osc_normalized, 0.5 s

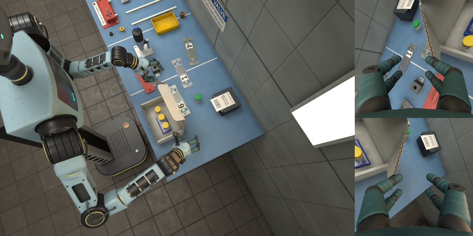R 470 -345 186, 63 28 -72, 76 -41 50, 46, tips 18 -30 131, 19 33 131, -19 33 131, -19 -33 131. L 473 43 186, 63 -28 -73, -76 -41 -50, 47, tips 18 30 131, 19 -33 131, -19 -33 131, -19 33 131. Base. Camera 342 -474 1180, 12 25 -96, 90 -43 0

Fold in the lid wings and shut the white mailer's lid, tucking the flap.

[-0.075, 0.290, 0.011, 0.000, 0.004, 0.220, 0.05, 0.004, -0.018, 0.000, 0.000, 0.000, 0.000, 0.000, 0.000, 0.000, 0.000, 0.000, 0.000, -0.076, -0.290, 0.011, 0.002, 0.001, -0.228, 0.05, 0.008, 0.016, 0.001, 0.000, 0.000, 0.000, 0.000, 0.000, 0.000, 0.000, 0.000, 0.000, 0.000, 0.000, 0.000]
